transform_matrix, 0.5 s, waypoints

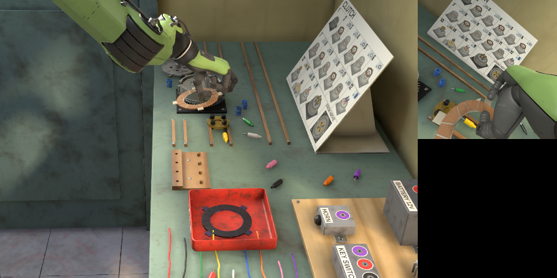R 348 -576 117, 1 -16 -99, 17 -97 16, 14, tips 18 26 107, 18 65 108, 6 45 63, -10 43 56. Base. Camera -981 -595 814, 85 2 -53, 5 -100 3
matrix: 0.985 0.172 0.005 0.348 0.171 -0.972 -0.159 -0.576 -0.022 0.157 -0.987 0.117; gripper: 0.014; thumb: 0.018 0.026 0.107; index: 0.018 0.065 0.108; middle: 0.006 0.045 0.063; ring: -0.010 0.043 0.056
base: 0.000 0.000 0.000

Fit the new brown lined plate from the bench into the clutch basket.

matrix: 0.985 0.172 0.004 0.349 0.170 -0.973 -0.157 -0.576 -0.023 0.155 -0.988 0.117; gripper: 0.000; thumb: 0.017 0.033 0.104; index: 0.019 0.056 0.104; middle: 0.006 0.046 0.063; ring: -0.010 0.042 0.056
base: 0.131 0.000 0.000
